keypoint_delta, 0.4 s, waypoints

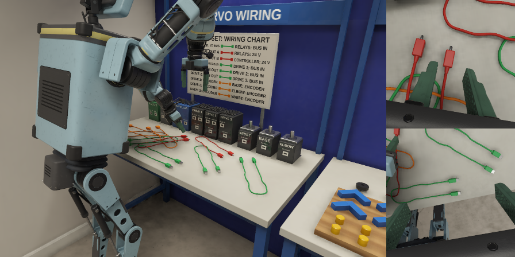R 10 217 1148, 0 100 0, 77 0 -64, 110. L -52 490 1337, 44 88 20, 40 0 -92, 34. Base. Camera 566, 1 34 94, 100 -2 0

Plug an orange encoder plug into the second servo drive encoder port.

R500500500 L519560512504499499503500499 B500500500
